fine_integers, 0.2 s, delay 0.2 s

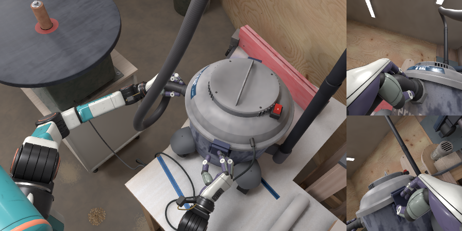R 516 288 281, -8 99 -14, 88 14 45, 25, tips 15 28 122, 20 67 123, 4 68 123, -13 68 119, -28 71 108. L 400 585 251, 92 -40 -2, -29 -64 -71, 28, tips 18 -22 122, 22 -67 123, 0 -61 125, -12 -49 120, -28 -51 106. Camera 398 -83 1122, -2 53 -85, 100 3 0
51601,28845,28076,-9409,-17034,-13997,2460,1466,2756,12232,2022,6674,12301,380,6757,12259,-1259,6794,11942,-2765,7149,10797,40033,58464,25074,-17092,11705,-20020,2758,1785,-2156,12209,2230,-6712,12343,26,-6117,12467,-1225,-4937,11981,-2758,-5133,10648

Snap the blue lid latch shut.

51816,29181,28368,-9416,-16956,-14065,2501,1449,2689,12188,2127,6783,12296,384,6829,12306,-1257,6800,11940,-2749,7110,10819,40121,58378,25094,-16968,11667,-20181,1243,2345,-7648,8896,1925,-2658,10641,510,-3892,11393,-1226,-4932,11980,-2783,-5119,10667
